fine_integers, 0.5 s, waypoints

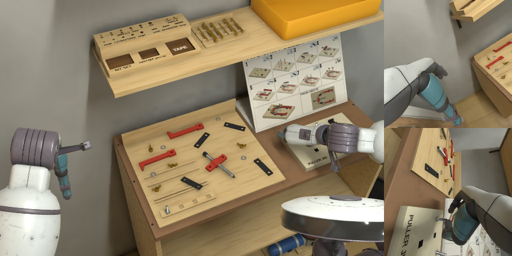R 681 -290 67, 59 -41 -70, 59 80 2, 11, tips 24 36 133, 26 81 135, 9 54 93. L 643 495 318, 0 0 -100, -100 0 0, 119, tips 22 14 152, 30 -130 154, 6 -130 154. Base. Camera -136 444 1195, 64 -26 -72, -40 -92 -2
68099,-29046,6692,7474,22385,-2887,1108,2384,3600,13278,2581,8096,13516,884,5400,9268,64306,49513,31758,22213,-22185,-18,11900,2152,1358,15193,2991,-12963,15359,582,-13016,15446,0,0,0

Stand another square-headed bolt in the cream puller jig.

68730,-29462,8246,10436,27209,-1036,1120,2389,3609,13278,2617,8011,13497,885,5403,9283,64357,49519,31707,22209,-22182,-16,11900,2152,1358,15193,2991,-12963,15359,582,-13016,15447,-5,10,1
